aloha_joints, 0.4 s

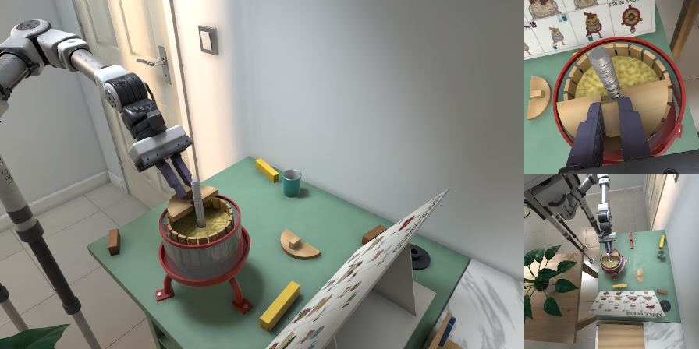R joints -105 104 88 138 82 39 -5, 635 112 240, 58 -32 -75, -49 -87 0, 15. Torso joints 645. Base. Camera 911 -407 646, -19 81 -55, 98 21 -2
[-1.827, 1.822, 1.529, 2.403, 1.429, 0.687, -0.091, 0.14, 0.645, 0.000, 0.000, 0.000]

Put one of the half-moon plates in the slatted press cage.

[-1.817, 1.815, 1.527, 2.398, 1.418, 0.694, -0.065, 0.06, 0.645, 0.000, 0.000, 0.000]
